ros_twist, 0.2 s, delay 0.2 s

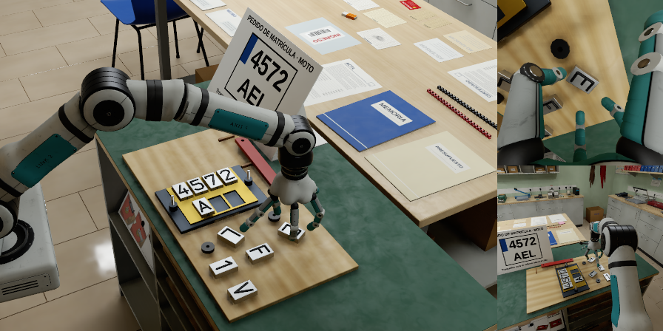R 709 -105 916, 0 0 -100, 30 -95 0, 79, tips 0 -47 146, 113 -37 129, 28 38 147, -28 38 147, -113 -37 129. Base. Camera 199 -1145 1990, 28 73 -62, 94 -35 1

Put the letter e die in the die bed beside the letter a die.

twist: {linear: {x: -0.001, y: 0.001, z: -0.003}, angular: {x: 0.00, y: 0.00, z: 0.00}}
gripper: {position: 0.078}
thumb: {thumb_x: 0.000, thumb_y: 0.000, thumb_z: 0.000}
index: {index_x: 0.000, index_y: 0.000, index_z: 0.000}
middle: {middle_x: 0.000, middle_y: 0.000, middle_z: 0.000}
ring: {ring_x: 0.000, ring_y: 0.000, ring_z: 0.000}
little: {little_x: 0.000, little_y: 0.000, little_z: 0.000}
cmd_vel: {linear: {x: 0.000, y: 0.000}, angular: {z: 0.00}}
